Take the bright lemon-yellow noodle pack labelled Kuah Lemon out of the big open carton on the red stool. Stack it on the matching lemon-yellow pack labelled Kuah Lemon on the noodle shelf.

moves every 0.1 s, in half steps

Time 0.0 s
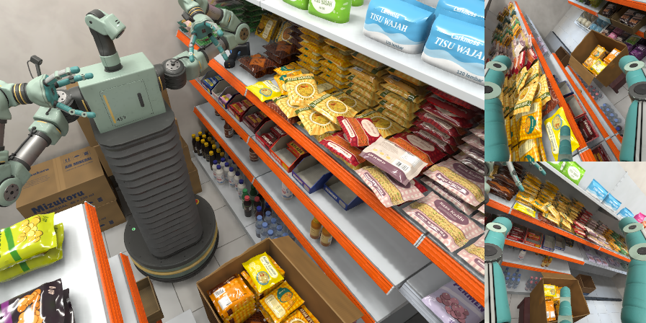C542 R373612457597507523524497403142t500418647i571541647m429541647e301667410 L462620529536550421407521470142t500582647i571459647m429459647e482634610

R497498503 L499498501t500502499i498501500m502501500
Lt500516491i498501499m502501499
Lt500524485
Li497502500m503502500
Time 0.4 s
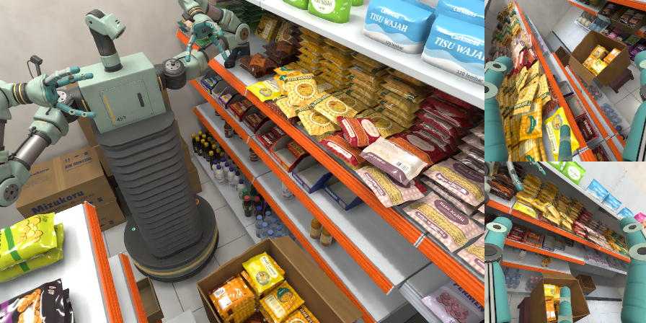C542 R373612457597507523524497403142t500418647i571541647m429541647e301666410 L462620529536550421407521470142t500600636i569460646m431460646e483634610

Li495503500m505503500
Li495503501m505503501
hold
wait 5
L496496504
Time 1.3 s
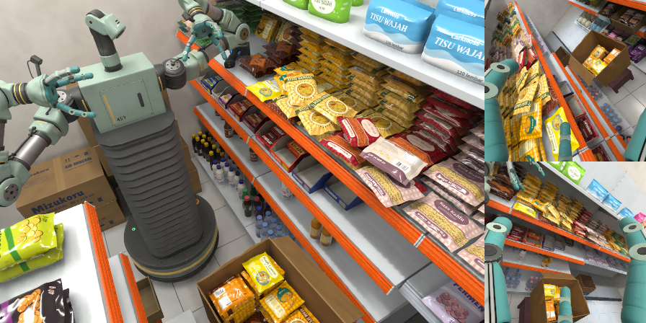C542 R373612457597507523524497403142t500418647i571541647m429541647e301666410 L462620529536550421407521471142t500606632i563463647m437463647e483634610

hold
hold
L496496501
hold
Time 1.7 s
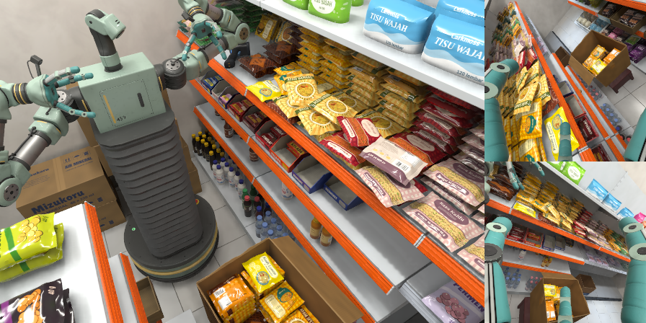C542 R373612457597507523524497403142t500418647i571541647m429541647e301666410 L462619529536550421407521471142t500606631i563463647m437463647e482634611

hold
L497498503
hold
R499492501 L497492503
R499478501e500482500 L499478501e500480500
R499460501e500466500 L499460501e501462499
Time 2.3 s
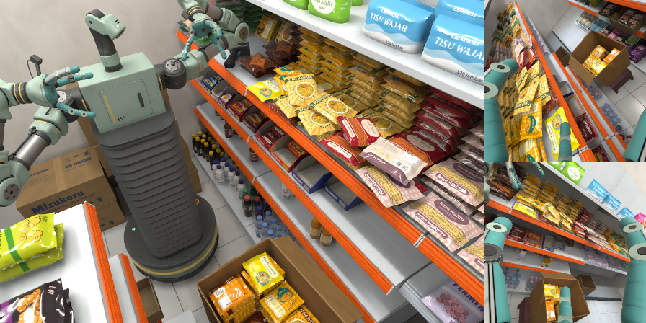C542 R373611457597507523524497403142t500418647i571541647m429541647e301666409 L462619529536550421407521471142t500606631i563463647m437463647e482633611

R497448500e499454501 L499448501e504450496
R496450501e499456501 L497450503e504450496
R497466503 L496464501e504466499
hold
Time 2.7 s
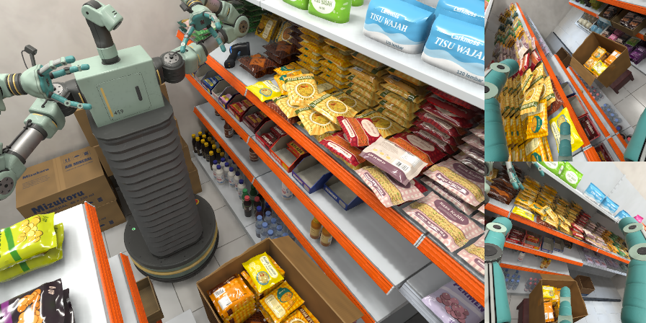C542 R373604457597507523524497403142t500418647i571541647m429541647e301658410 L462611529536550421407521470142t500606631i563463647m437463647e482625611

hold
L499496501
hold
hold
L506498500494498506500t500499501
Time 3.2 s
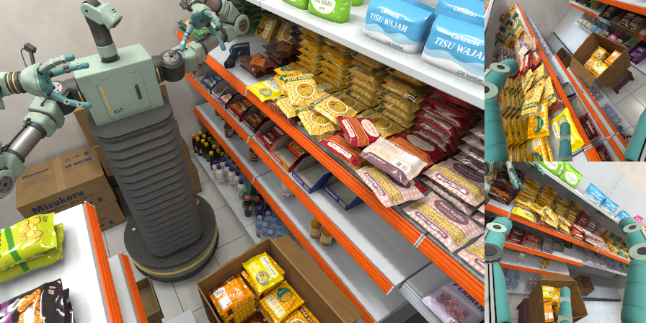C542 R373603457597507523524497403142t500418647i571541647m429541647e301658410 L462611529536550421407520471142t500606631i563463647m437463647e482625611

L516500499489498511500
L525500494480496520500
L533500487474494525500
R500498500 L530498476472494534500
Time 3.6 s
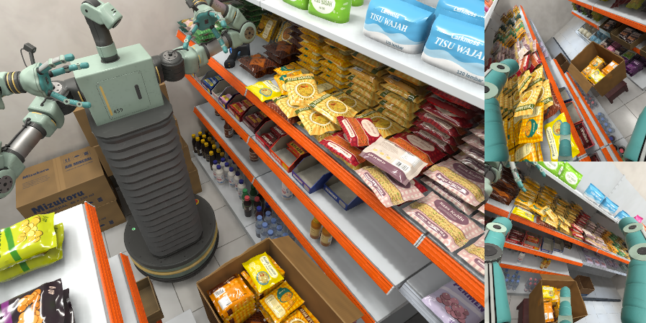C542 R373603457597507523524497403142t500418647i571541647m429541647e301658410 L466611528533545417406507467142t500605632i563463647m437463647e490631603

L524496465474494540500
L514494452477496545500
L506490443480496548500
L495488438483498548500
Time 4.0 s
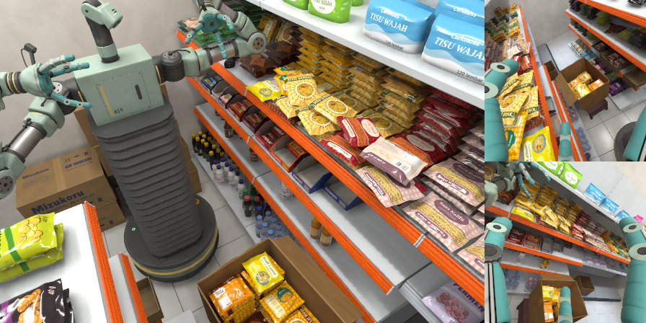C542 R373603457597507523524497403142t500418647i571541647m429541647e301658410 L469610520524541412408480466142t500605633i563463647m437463647e500636586

L488486431484500549500e526504429
L482486428487502549500e524498422
L480484426488500551500e527496411
L479482428490498549500e524492408
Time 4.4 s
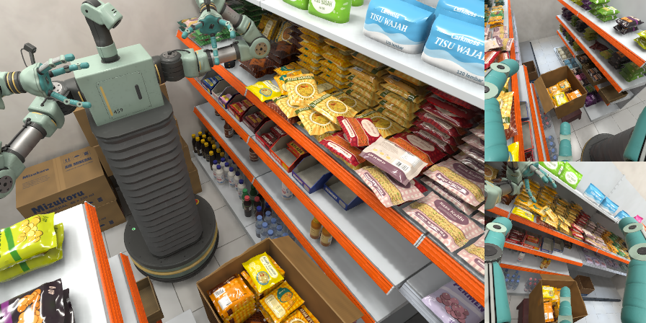C542 R373603457597507523524497403142t500418647i571541647m429541647e301658410 L466608508513540409417454468142t500605633i563463647m437463647e504636575

L478480429491496551500
L476480433493494549500
L475478438496490549500
L473478442498488549500
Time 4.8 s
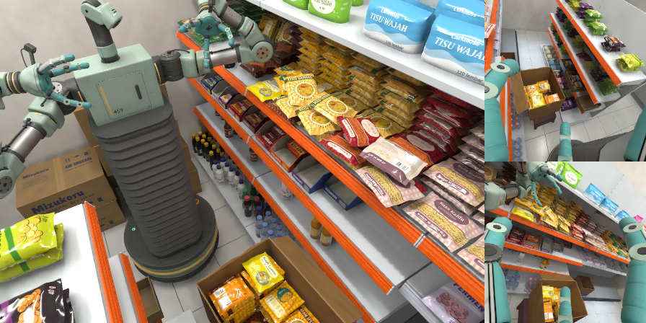C542 R373603457597507523524497403142t500418647i571541647m429541647e301658410 L463605498506539408434432467142t500605633i563463647m437463647e507633561

L473476445500486551500
L473474450501484550500
L473472453505482548500
L472472457507480547500
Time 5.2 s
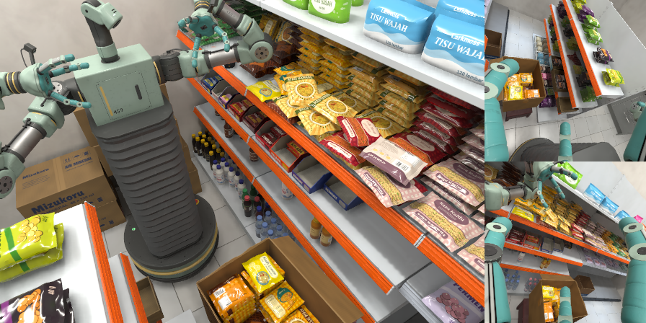C542 R373603457597507523524497403142t500418647i571541647m429541647e301658410 L459602489503542409458418461142t500605633i563463647m437463647e507627548

L472472460510478547500
L472472463511476545500
L472474463513476544500
L472478463511474542500
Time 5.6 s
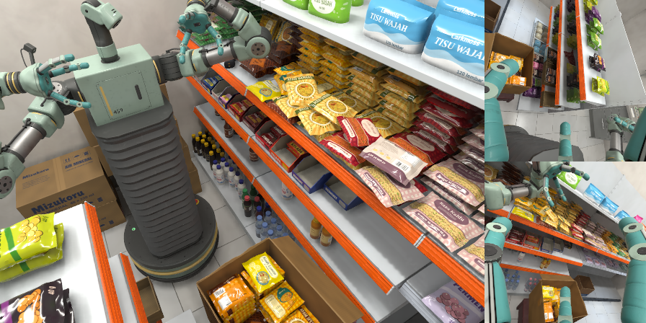C542 R373603457597507523524497403142t500418647i571541647m429541647e301658410 L455598483503548412485413452142t500605633i563463647m437463647e504618539

L473484459510472541500e480456455
L476492456508468540500e482460465
L478498452508468540500e482466467
L478506449507466538500e482468470
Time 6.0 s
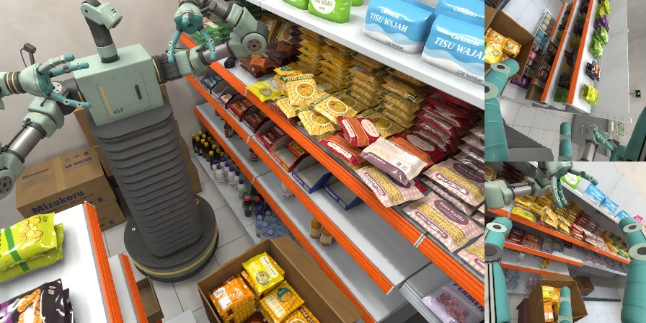C542 R373603457597507523524497403142t500418647i571541647m429541647e301657410 L452597476506553416512416448142t500605633i563463647m437463647e501611532

L479512445507464535500e480470466
L480520441506460534500e479470465
L482528436506458531500e479474459
L483536435504458530500e476476459
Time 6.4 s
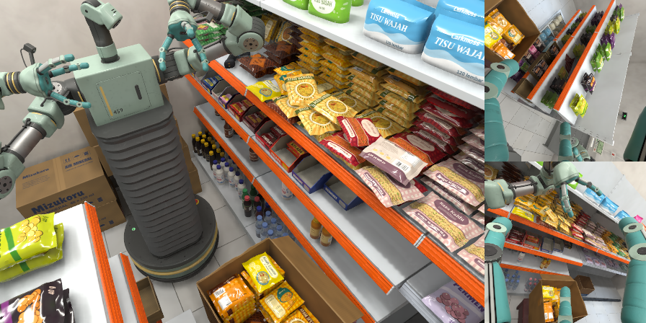C542 R373603457597507523524497403142t500418647i571541647m429541647e301657410 L449601466513558420538422450142t500605633i563463647m437463647e498606527

L485542431506456528500e476474459
L486548429506454525500e473472459
L489554426506454523500e469472455
L490560425504452521500e465476448
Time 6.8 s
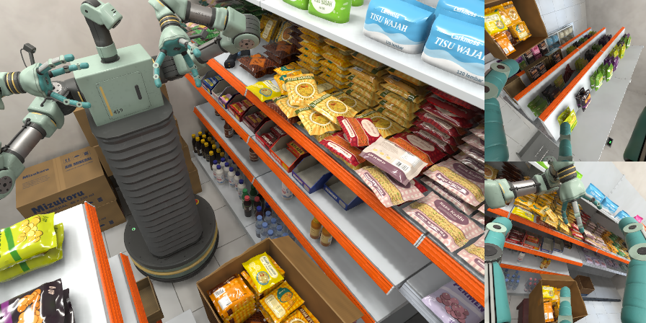C542 R373603457597507523524497403142t500418647i571541647m429541647e301657410 L448609455524563426560431460142t500605633i563463647m437463647e493602521

L492564424504452518500e463478443
L497568424504452518500e461478443
L502570425506452517500e461482443
L507576428506452517500e462490442
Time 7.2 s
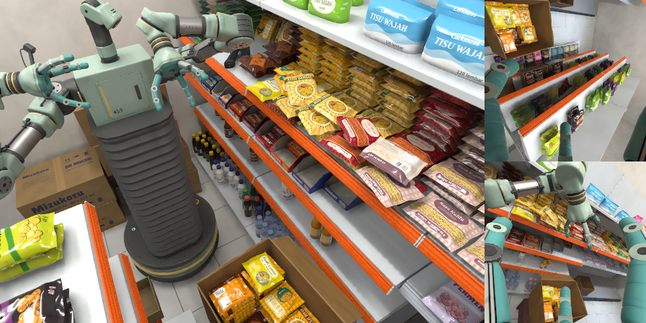C542 R373603457597507523524497403142t500418647i571541647m429541647e301657410 L447620443535568436575438475142t500605633i563463647m437463647e488598512

L514580432508452517500e466506438
L523584435510452518500e469514440
L530586436510452518500e475526441
L538592439511452520500e482540442
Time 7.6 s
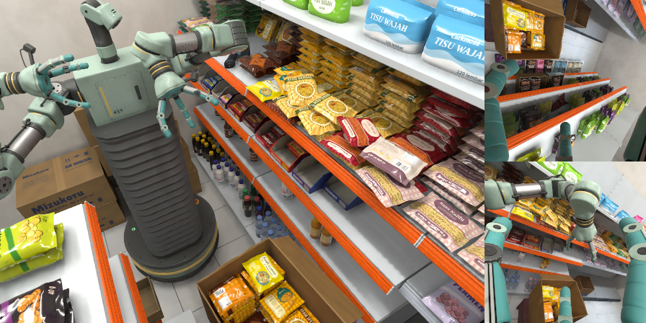C542 R373603457597507523524497403142t500418647i571541647m429541647e301657410 L451634432543576451585447493142t500605633i563463647m437463647e482598503

L545596444511454520500e486544446
L554600446514454520500e492550452
L562604452514456520500e496556456
L569608456515456521500
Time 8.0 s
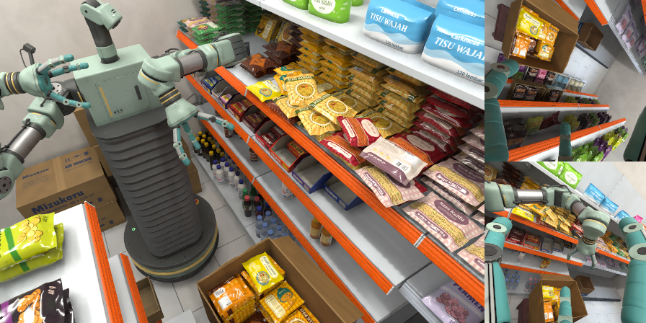C542 R373603457597507523524497403142t500418647i571541647m429541647e301657409 L459650424545584468589457512142t500605633i563463647m437463647e481605495

L577612458517456523500
L582614461517456523500
L584616462517458523500
L584614465517458523500
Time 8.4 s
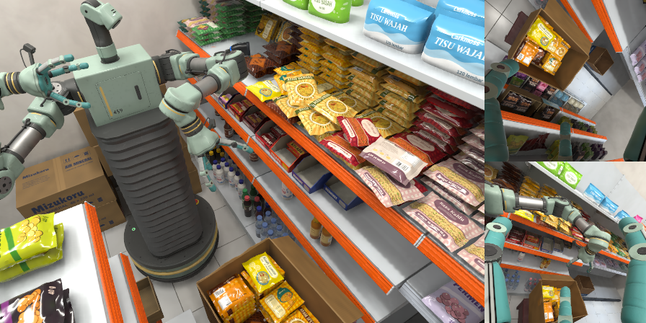C542 R373603457597507523524497403142t500418647i571541647m429541647e301657410 L472669418539591487589466529142t500605633i563463647m437463647e481617489

L581610468515460521500
L575598471514464520500
L565586475513470516500
L552568482510476513500
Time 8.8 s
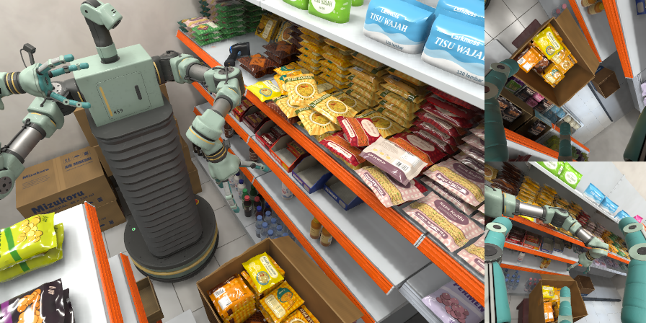C542 R373603457597507523524497403142t500418647i571541647m429541647e301657410 L483685413530595502586472544142t500605633i563463647m437463647e478628483

L540552486507482510500
L524532493503488506500
hold
hold
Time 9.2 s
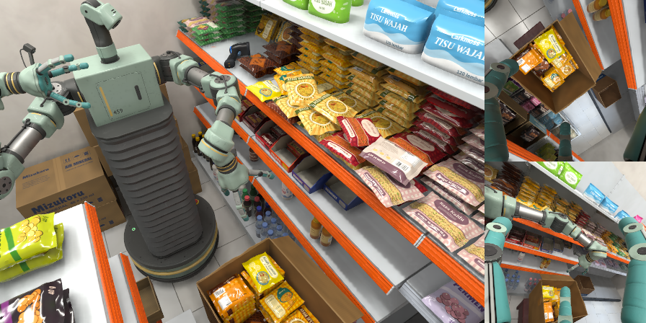C542 R373603457597507523524497403142t500418647i571541647m429541647e301657410 L487690411526596506584474549142t500605633i563463647m437463647e474633479

hold
L501498504
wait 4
L503496506
hold
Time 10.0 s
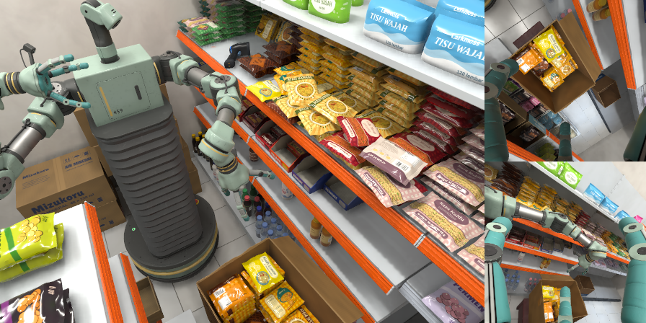C542 R373603457597507523524497403142t500418647i571541647m429541647e301657410 L487690411526596506583474549142t500605633i563463647m437463647e474633479

hold
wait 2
L499500504
R500504503e501512501 L499506504e492514491
R500514503e501522501 L499514504e492522491
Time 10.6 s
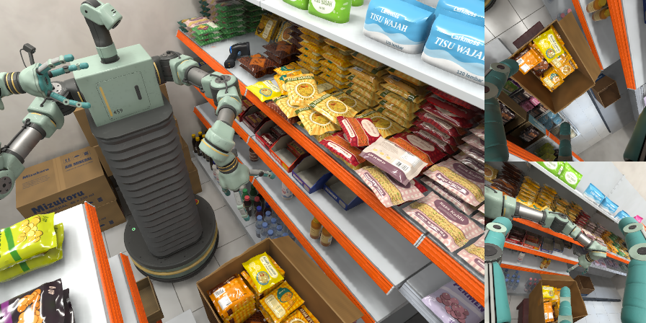C542 R373603457597507523524497403142t500418647i571541647m429541647e301657410 L487690411526596506583474549142t500605633i563463647m437463647e474633479

R500526503e501534501 L501524504e492532491
R501534504e501542501 L500534503e492542491
R501544504e500552503 L500544503500500500500e493548493
R500554506e499562504 L499554504e493556493
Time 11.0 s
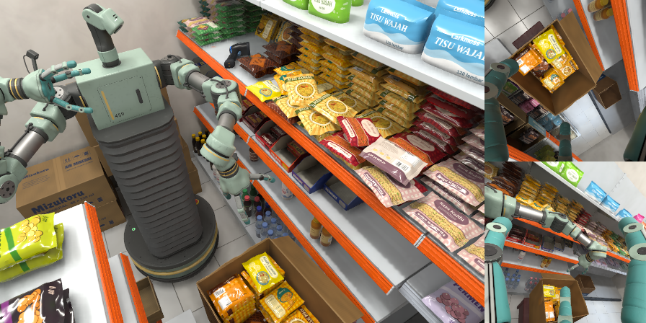C542 R373608457597507523524497403142t500418647i571541647m429541647e301663410 L487696411526596506583474549142t500605633i563463647m437463647e474639479

R499558504e499568504 L499558504e493560493
R499556504e499564501 L499556504e493560493
R500554503e500562500 L501554504e493560493
R501554504e500562500 L501554504e493562493
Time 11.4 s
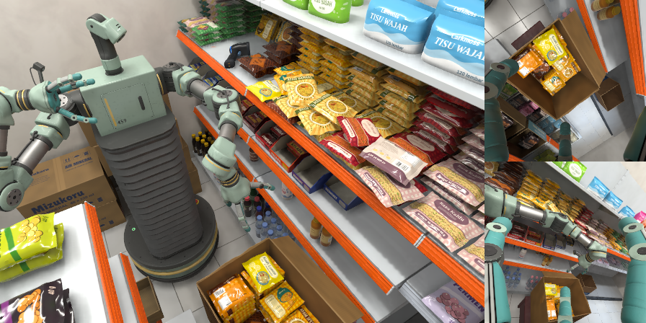C542 R373618457597507523524497403142t500418647i571541647m429541647e300672410 L487705411526596506583474549142t500605633i563463647m437463647e474648479

R501554504e501562501 L501554504e493560493
R501552504e501560501 L499552504e493558493
R501550504e501558501 L499548504e493554493
R500548503e501556501 L499548504e493554493
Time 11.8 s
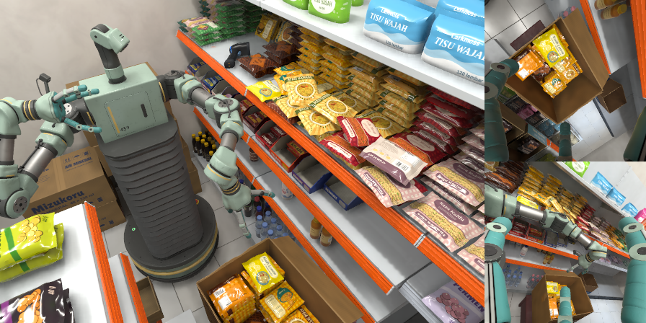C542 R373626457597507523524497403142t500418647i571541647m429541647e300681410 L487714411526596506583474549142t500605633i563463647m437463647e474656479

R500548503e500556500 L500548503e493554493
R500550503e500558500 L500552503e493558493
R501552504e500560500 L500552503e493558493
R501552504e501560501 L499552504e494558494
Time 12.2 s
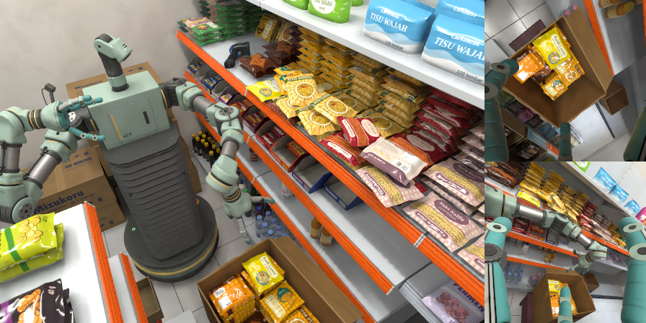C542 R373635457597507523524497403142t500418647i571541647m429541647e300689410 L487722411526596506583474549142t500605633i563463647m437463647e474665479

R501548504e501556501 L500546503e494554494
R500544503e501552501 L500544506e494550494
R500546503e500554500 L501546504e494552494
R500552503e500558500 L501552504e494556494
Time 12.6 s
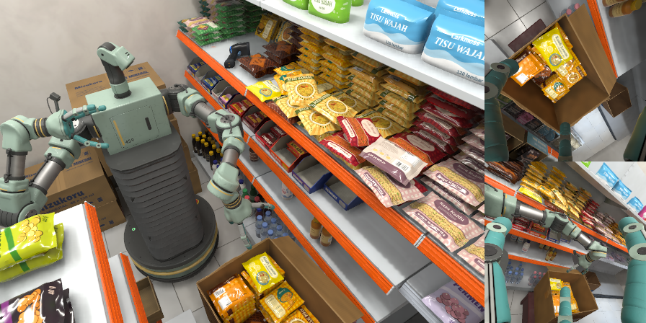C542 R373642457597507523524497403142t500418647i571541647m429541647e300697410 L487730411526596506583474549142t500605633i563463647m437463647e474672479

R500556503e501564501 L500556503e493562493
R500552503e503560500 L500552503e493558493
R500554503e501562501 L500554503e494560494
R501552504e501560501 L499552504e494558494
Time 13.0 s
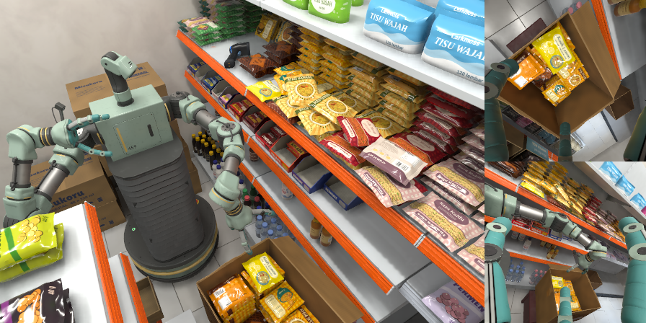C542 R373651457597507523524497403142t500418647i571541647m429541647e300706410 L487738411526596506583474549142t500605633i563463647m437463647e474681479

R501548504e500556500 L499548504e494556494
R501550504e500556500 L499550504e494556494
R500554503e500562500 L500554503e494560494
R500558503e501564501 L500558503e494562494
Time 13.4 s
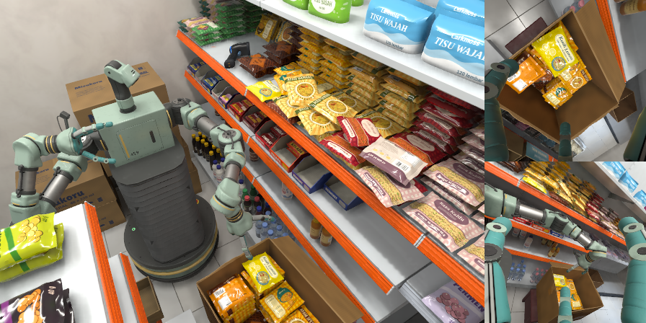C542 R373660457597507523524497403142t500418647i571541647m429541647e300714410 L487747411526596506583474549142t500605633i563463647m437463647e474689479

R500556503e501564501 L500556503e494562494
R500552503e501560501 L500552503e494558494
R501550504e501556501 L500550503e494556494
R501546504e500554500 L500546503e494554494
